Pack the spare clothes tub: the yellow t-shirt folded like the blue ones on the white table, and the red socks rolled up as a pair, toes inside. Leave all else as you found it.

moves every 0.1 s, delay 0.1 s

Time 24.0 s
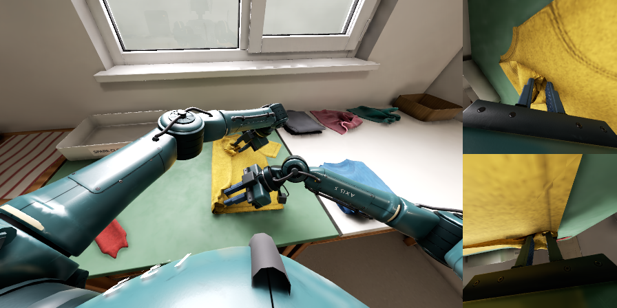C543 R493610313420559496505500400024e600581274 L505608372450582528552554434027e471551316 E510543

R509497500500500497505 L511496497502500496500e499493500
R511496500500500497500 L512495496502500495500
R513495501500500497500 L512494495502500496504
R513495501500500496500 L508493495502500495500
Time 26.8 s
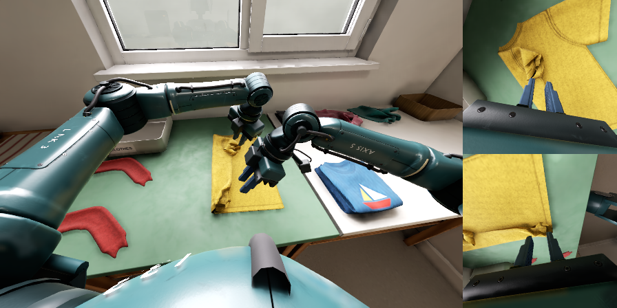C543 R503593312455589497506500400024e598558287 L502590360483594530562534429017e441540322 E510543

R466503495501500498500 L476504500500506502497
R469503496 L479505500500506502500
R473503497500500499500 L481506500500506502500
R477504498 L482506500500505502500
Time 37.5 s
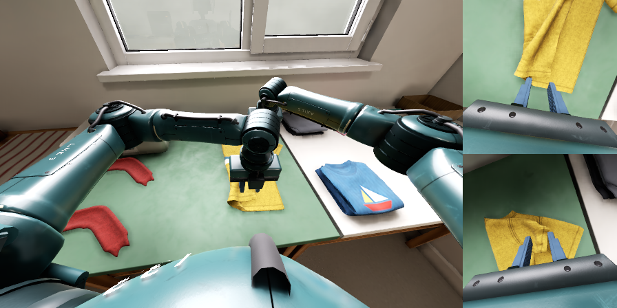C543 R526596380498591542600500504032e575546299 L510597313500599514600500504032e437551322 E510543

R512500497500503500500 L506500499500502500500 B500498512
R514499496500503500500 L507500498500503500500 B501498514
R514499496500503500500 L507500498500504500500 B501497516
R516500496500504500500 L508500498500504500500 B501497518
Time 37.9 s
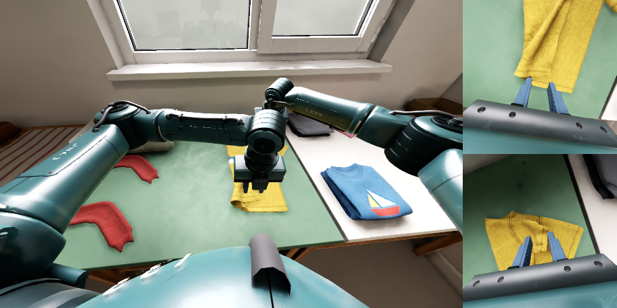C543 R531595379500590543600500500032e579545298 L513597312500599514600500499032e440551322 E510543

R518501495500504500500 L509500497500504500500 B501497519
R519500494500504500500 L509500497500504500500 B501497520
R519500493500504500500 L510500497500504500500 B501496521
R520500493500504500500 L510500496500504500500 B501496522
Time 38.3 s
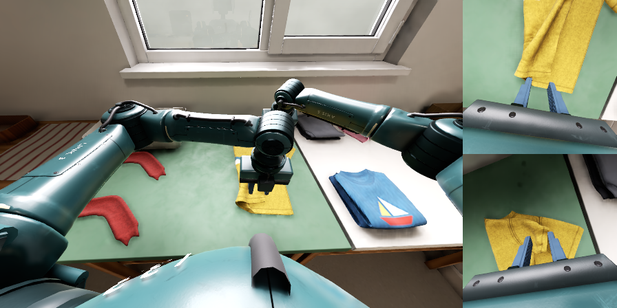C543 R539596376503590543600500494032e585545295 L517597311501599514600500493032e444551322 E510543

R521500493500505500500 L510500496500504500500 B501496523
R521500492499505500500 L510500496500505500500 B501496524
R521500491499505500500 L511500496500505500500 B501496524
R521500491500505500500 L511500496500505500500 B501496524
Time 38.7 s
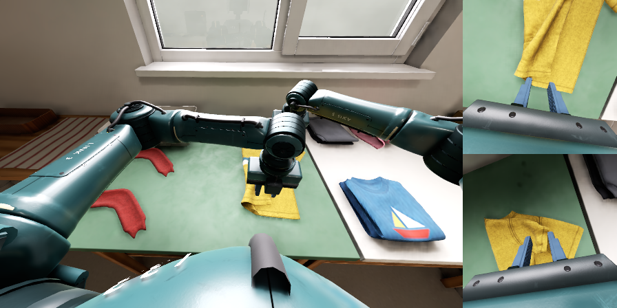C543 R548596373506591542599500487032e592545292 L521597310502599514599500486032e448551322 E510543

R521500491500504500500 L510500495500505500500 B501496523
R520500491500504500500 L510500495500504499500 B501496523
R520500490500505500500 L510500495500504499500 B501496523
R519500490500505500500 L509500495500505500500 B501497523
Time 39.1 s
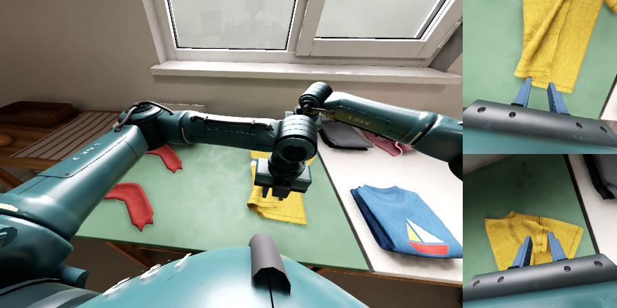C543 R556596369508591542598500480032e599545287 L526597307503599514598500480032e452551321 E510543

R518500490500504500500 L509500495500505500500 B501497522
R517500491500504500500 L509500496500504500500 B500497521
R517500491500504500500 L508500496500504500500 B500496519
R515500491500504500500 L507500495500504500500 B501497518
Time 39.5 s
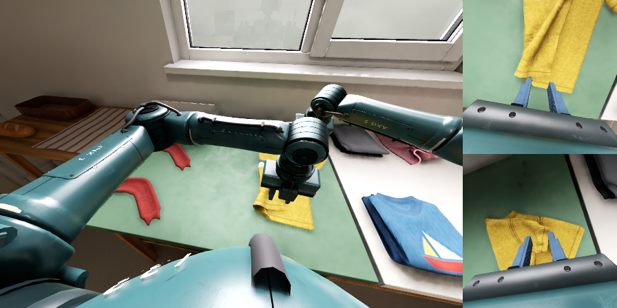C543 R564596365511590541596500474032e605545283 L530597305504599513596500473032e456550321 E510543

R513500492500503500500 L507500496500503500500 B501497517
R512500493500503500500 L506500497500502500500e506497499 B501497515
R511500493500503500500 L505500496500502500500e506495499 B500498513
R509500494 L504500496500503500500e505497499 B500498511
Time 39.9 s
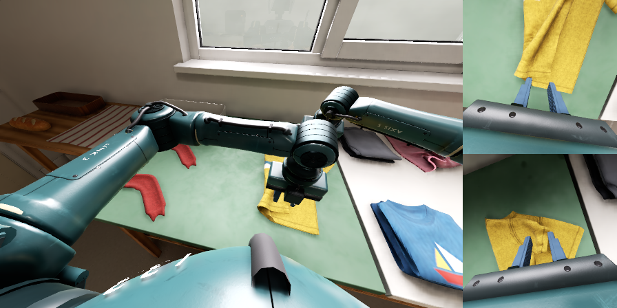C543 R570595361513590541595500469032e609545279 L532597304504599513595500469032e459550320 E510543

R506500495499502500500 L503500497 B500499510
R505500496 L503500498500501500500 B501499507
R504500497500501500500 L502500499500501500500 B501499505
B500499503
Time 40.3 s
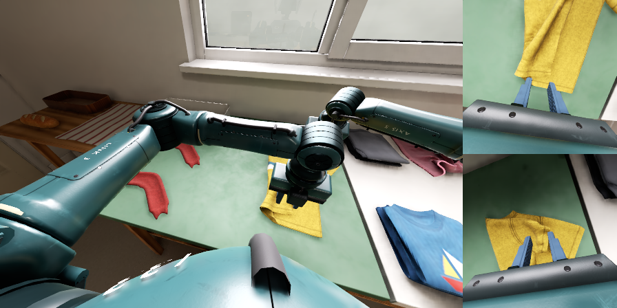C543 R573595359514591540594500466032e611544278 L534597302505599513594500466032e460549319 E510543

L501500500
R500500500
hold
L500500500
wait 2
E496500
E478500
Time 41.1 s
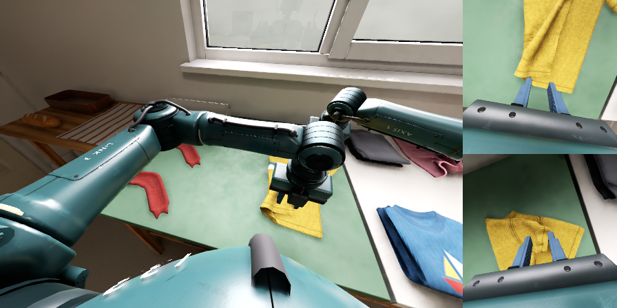C543 R573595359514591540594500466032e611544277 L534597302505599513594500466032e460549319 E510543

E452500
E433500
E434500
E455500
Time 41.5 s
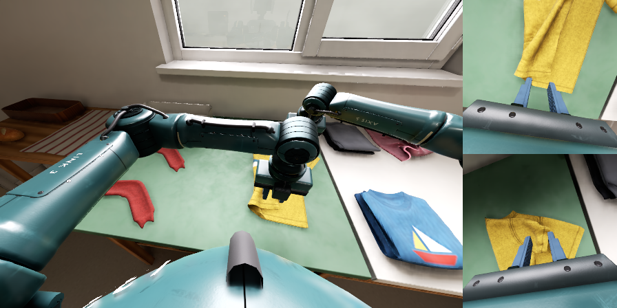C543 R552595369508591542598500481032e602544295 L522597307503599514598500481032e447549313 E501543

hold
hold
hold
hold
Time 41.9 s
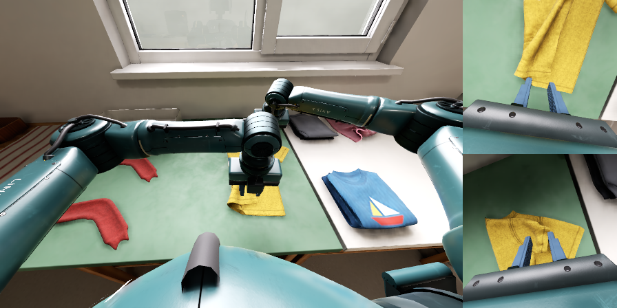C543 R530595376501591542600500497032e591544310 L510597310500599514600500496032e435549304 E492543

hold
hold
L501500501500503500500
R499500500500501500500 L501500503499507500500
R498501500499502500500 L502500504499510501500
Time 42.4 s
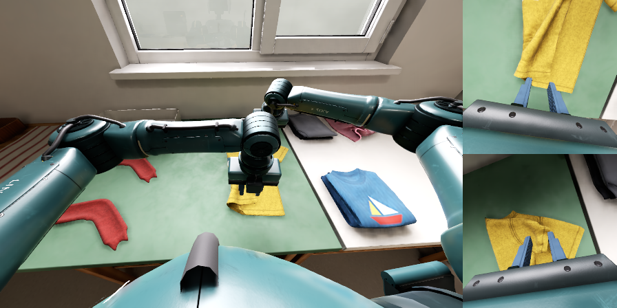C543 R529595376501591542600500497032e591544310 L510597311501599514600500493032e434549304 E492543

L502501504499510501500
R498501501499501500500 L502501504499511501500
R498501501499502500500 L501501504499512501500
R497502500 L502501505499513501500
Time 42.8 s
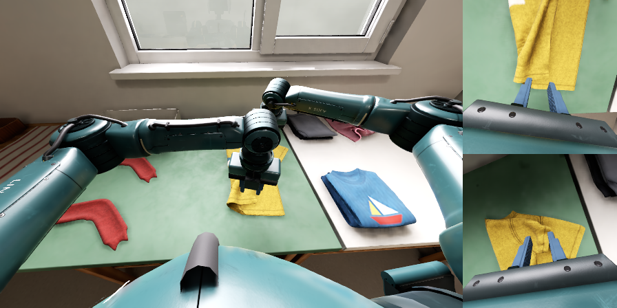C543 R529596376502591541600500495032e589544311 L511597312501599512597501477032e435549304 E492543

R498502500499502500500 L502501505499514501500
R499502500 L502501505499515501500
R498502500499502501500 L502501505499516501500
R498503500499502501500 L503502505499516501500
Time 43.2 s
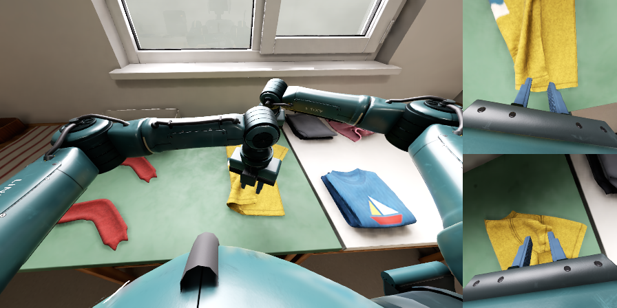C543 R528597376503592540600500492032e588545312 L512597315502600510590502457032e435549304 E492543

R498503501499502500500 L502503504498517501500
R498504501499502500500 L502503504498517501500
R498504500499503500500 L502503504499517501500
R499504500499503500500 L502504504499518501500
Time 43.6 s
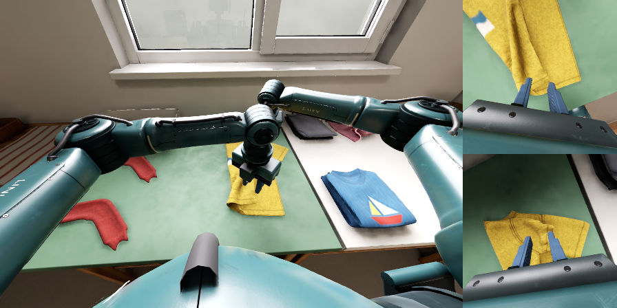C543 R527598376504592538599501488032e586545313 L513599317502600506574503433032e437550304 E492543

R499504500498502500500 L501504504498518501500
R498505500498502500500 L501504503498518501500
R498505500499502500500 L501504503498518501500
R499505500499502500500 L501504502499518501500e502498500
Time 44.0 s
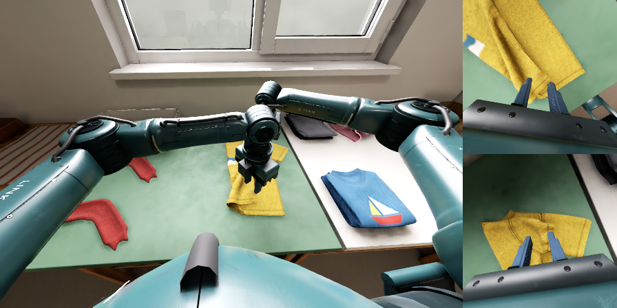C543 R526600376506593536599500484032e584546313 L513600318502600503553501415032e438550304 E492543

R500505500499503500500 L501504502499518501500e502498500
R499504500499503500500 L501504501499518501500e503500500
R499504500499502500500 L501505501498517501500e503500500
R500504500499502501500 L500504500499514501500e502501500
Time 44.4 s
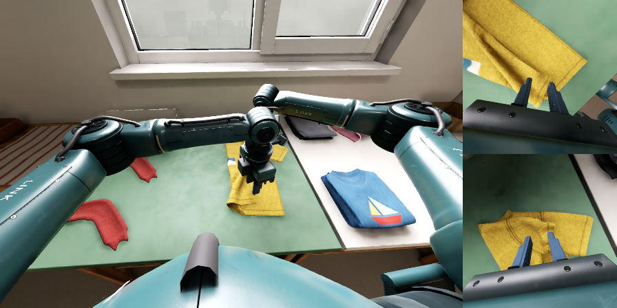C543 R526602377507594534598500481032e583547314 L514603319501600500528500404032e439550304 E492543

R500505500499502501500 L500504500500512501500e502501500
R500505500499502500500 L500506500500510500500
R500506500499501500500 L500506501500509500500
R500506500499501500500 L499506500500508500500
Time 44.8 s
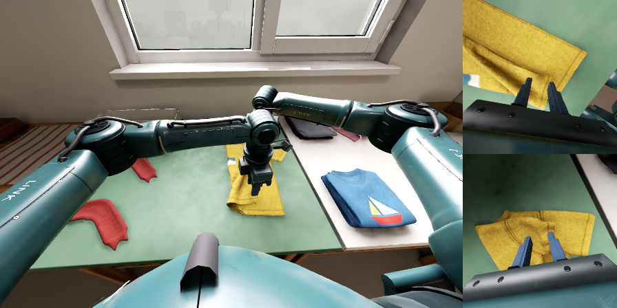C543 R526604377507594533598500478032e582548314 L514604319500600500514500401032e440550304 E492543

R500505500499502500500 L500507500500507500500
R500505500499502500500 L500507500500507500500
R500505500499501501500 L500506500500506500500
R500504500499501501500 L500505500500506500500
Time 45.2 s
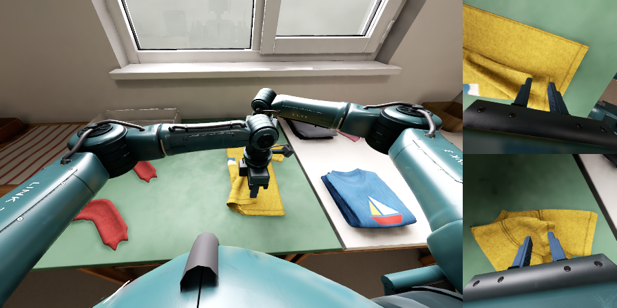C543 R526606376508595531597500476032e581549314 L514607319500600500503500400032e440552304 E492543

R500503501 L500504500500505500500
L500503500
R500501500
hold
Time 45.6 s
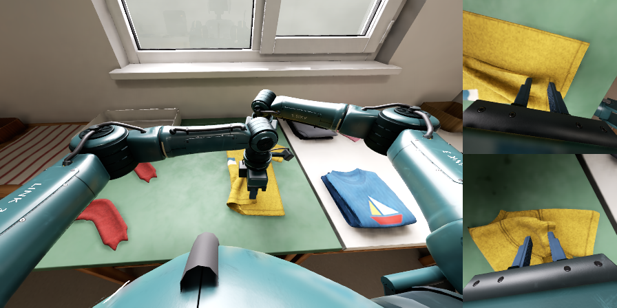C543 R526608377507595530597500475032e581549314 L514609319500600500498500400032e440553304 E492543

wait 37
R500502500 L500501500
R501504500 L501502499
R501506500 L501504499
R501506500 L501504499500501500500
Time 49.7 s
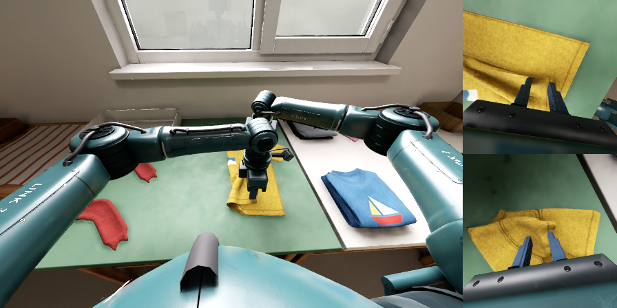C543 R526609377507595530597500475032e581550314 L514609319500600500498500400032e440553304 E492543

R501506499 L501504499
R500506499 L501503498
R501506500500501500500 L501503498
R501505501 L501503499
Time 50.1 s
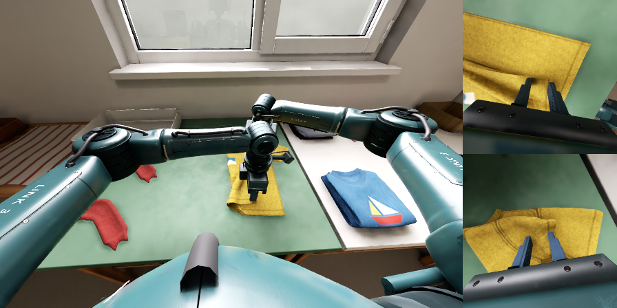C543 R526611376507595530597500475032e581551314 L514611318500600500497500400032e440554303 E492543

R500503500 L500503500
L500501500
R500501500
hold
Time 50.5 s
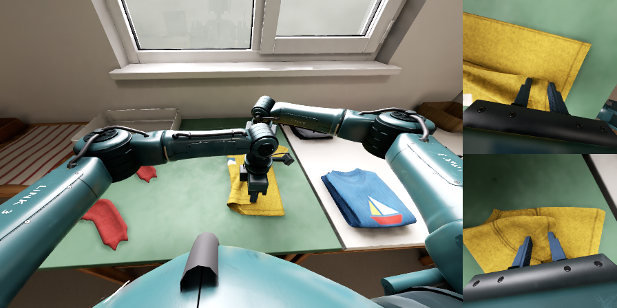C543 R526612376508595530597500474032e581552314 L514612318500600500497500400032e440554303 E492543

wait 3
R500501500 L500501500
R500502500 L500502500
L500503500
R500502501 L500503500
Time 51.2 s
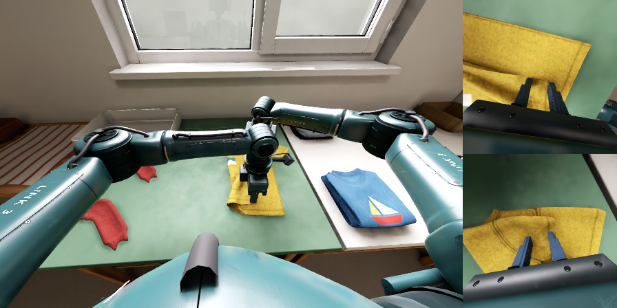C543 R526613377508595530597500474032e581552314 L514612318500600500497500400032e440555303 E492543

hold
hold
R500503500 L500503500
R501503500500500500493 L500502500500500500493
hold
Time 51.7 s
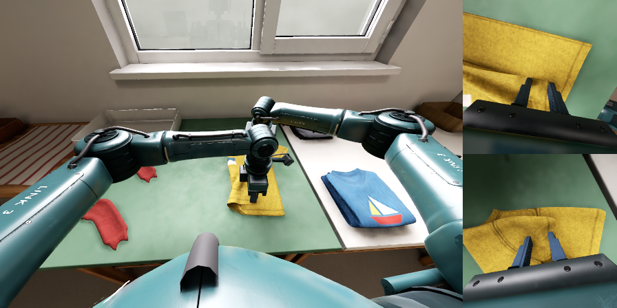C543 R527613377508595530597500474028e581552314 L514612318500600500497500400028e440555304 E492543

R502503500499500500492 L500503500500500500492
R503502500
R503503500500500500497 L500502500500500500496
R504503500
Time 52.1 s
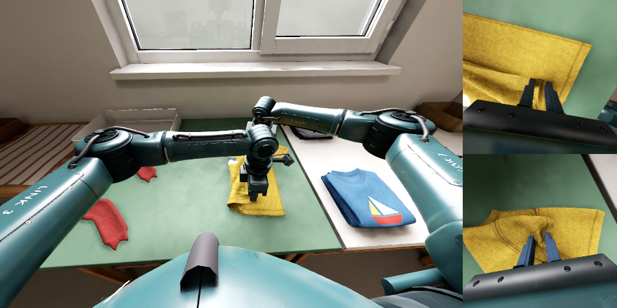C543 R527613377508595530597500474018e581552314 L514612318500600500497500400017e441555303 E492543

R504502499500500500494 L500502500500500500495
R504503499
R503503500500500499497 L499503500500500500496
R504503500
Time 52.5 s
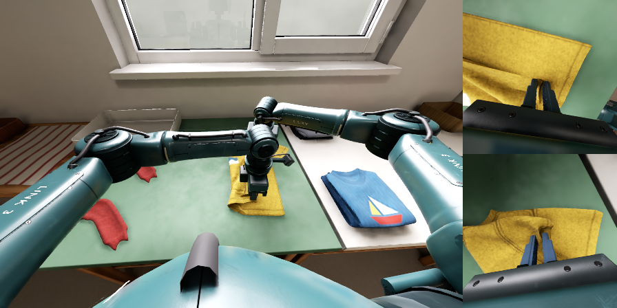C543 R528613376508595530597500475009e583552314 L515612318500600501497501400009e440555303 E492543

R504503499499500500497 L499502500499500500497
R505503499
R504503499
R504503499
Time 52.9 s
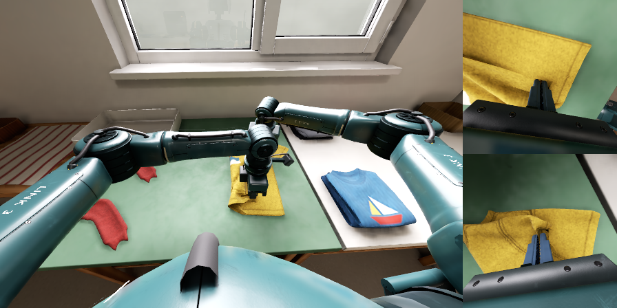C543 R529613376507595530597500475004e583552313 L514612318501600500497500400002e440555303 E492543

R504503499 L500503501
R504503500
hold
L499502500
hold
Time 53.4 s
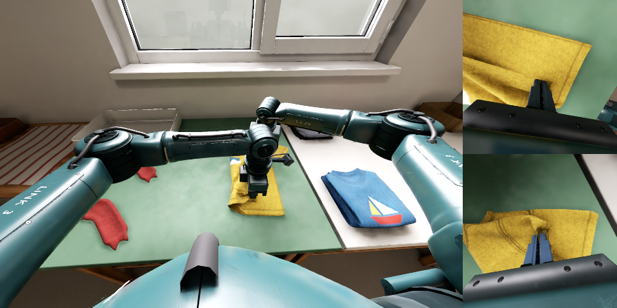C543 R530613376507595530597501475004e584552313 L514612318500600500497500400002e440555303 E492543

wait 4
R497499500501501499500 L498499500
R492494500502503498500 L495494499
R486489500503504498500 L493490499
R483485500504504499500 L493487499
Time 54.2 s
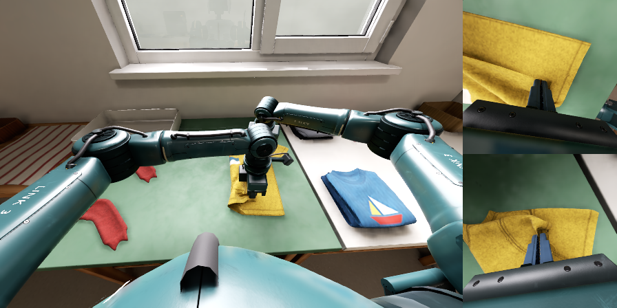C543 R528612376509595531596500473004e583551314 L513611318500600500497500400002e439554303 E492543

R481483500504504499500 L492485498500499501500
R479482500504505498500 L491484497
R477481500505505498500 L489483497
R476480499505505498500 L488481497
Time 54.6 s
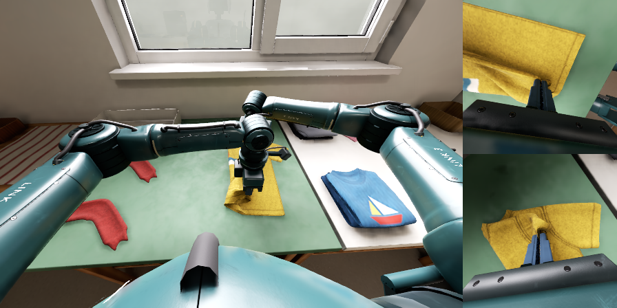C543 R520605376514592536594499466004e576548316 L510605317500600500498500400002e436551304 E492543

R475479499504506499500 L488481497
R474479499503506499500 L488481497
R474480499502505499500 L487482497
R474480499502505499500 L487482497
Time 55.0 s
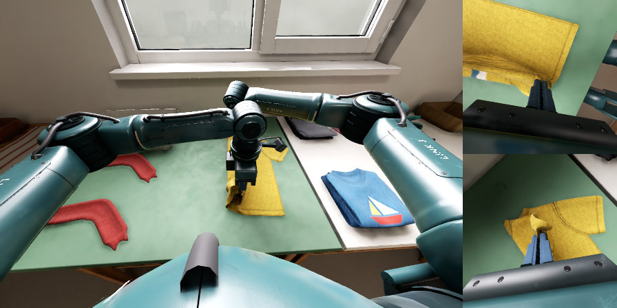C543 R510596375519590540591499459004e566544319 L505597315500600500498500400002e431548303 E492543

R475481499501505500500 L487483497
R476481500501505500500 L487484497
R478483499501504500500 L488485497
R480485499501503499500 L489487497
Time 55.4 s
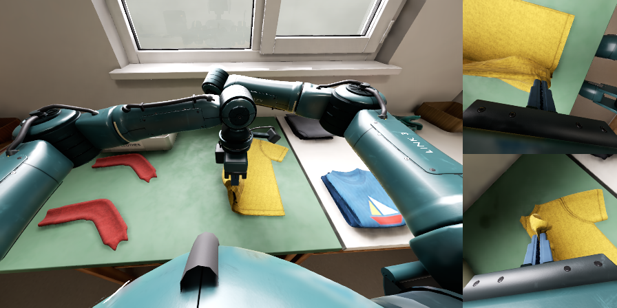C543 R497586375523589540587499451004e551539320 L498588314500600500498500400002e424543303 E492543

R484487500501503499500 L491489497
R487490500501503500500 L492491498
R492494500 L495495499
hold
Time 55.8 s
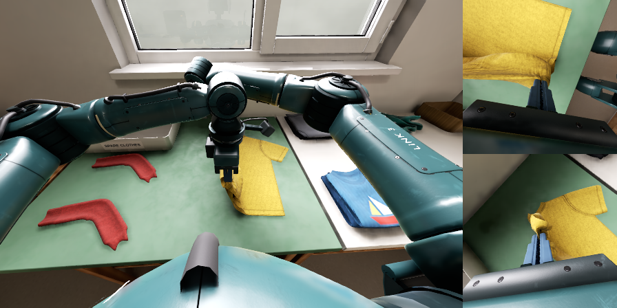C543 R491581375525588540585499448004e544537319 L495584313499600500498500400002e421542302 E492543

hold
hold
hold
hold
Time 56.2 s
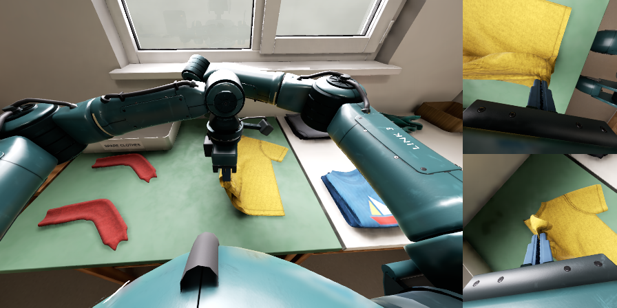C543 R490581375525588540585500447004e544537319 L494584313499600500498500400002e421542302 E492543

hold
hold
hold
hold
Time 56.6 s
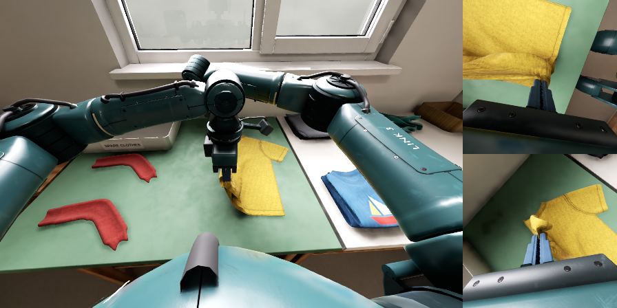C543 R491581375525588540585500448004e544537319 L494584313499600500498500400002e421542302 E492543

R496501500 L496502499e496499499
R493503500 L491505499e489499497
R490505500 L487508499
R489505500 L486509498499500500500
R487505500 L484509498
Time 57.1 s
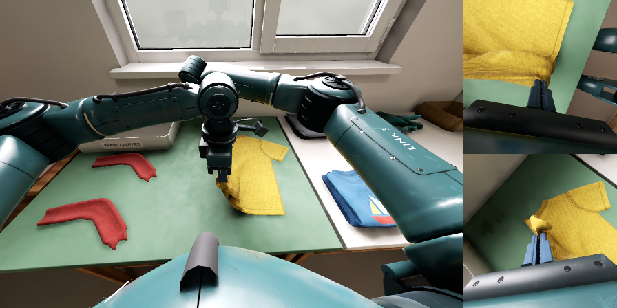C543 R488581375525588540585499447004e541537319 L491585313499600500498500400002e418541301 E492543

R486508500 L482512498
R485510500 L481514499
R485510500 L481515499500500499500
R485511499 L481516499
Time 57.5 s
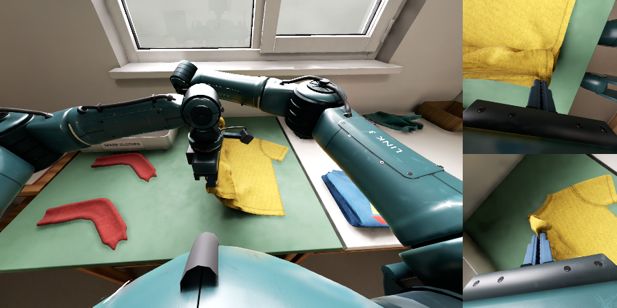C543 R482584375525588540585500447004e534538317 L484590312500600500498500400002e410544298 E492543

R485512499 L480516499
R485513500 L481516499
R486513500 L482516499
R487513500 L484516499
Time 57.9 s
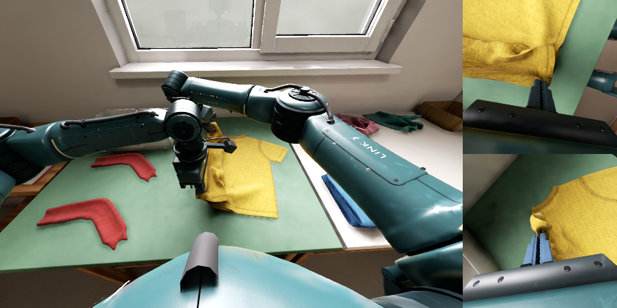C543 R476589374525588540585499447004e527541315 L475597312501600500498500400002e402548294 E492543

R488512500 L486515500
R490510500 L488512500
R492508500 L490510499
R495505500 L494506499
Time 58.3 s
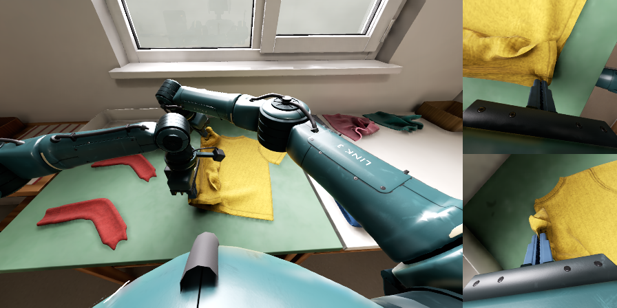C543 R470595374525588540585500447004e520544313 L469603312501600500498500400002e396552290 E492543

hold
L500500500
hold
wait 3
R506500500499500501500 L502498500500501500500
